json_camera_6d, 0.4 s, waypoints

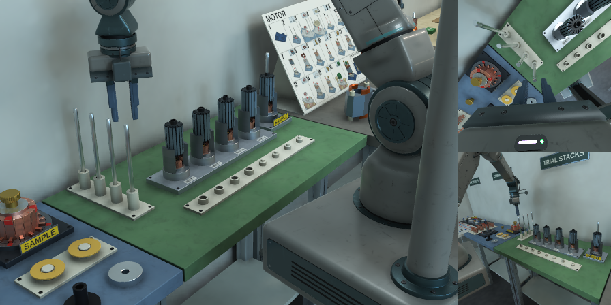R -198 -74 1133, 2 90 43, 97 -12 22, 26. Camera 1407, -1 -90 -43
{"arm": {"position": [-0.198, -0.074, 1.133], "rotation": [-0.250, -0.412, 0.876, 0.968, -0.122, 0.219], "gripper": 0.026}}

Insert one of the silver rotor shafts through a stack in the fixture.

{"arm": {"position": [-0.197, -0.029, 1.155], "rotation": [-0.250, -0.412, 0.876, 0.968, -0.122, 0.219], "gripper": 0.026}}
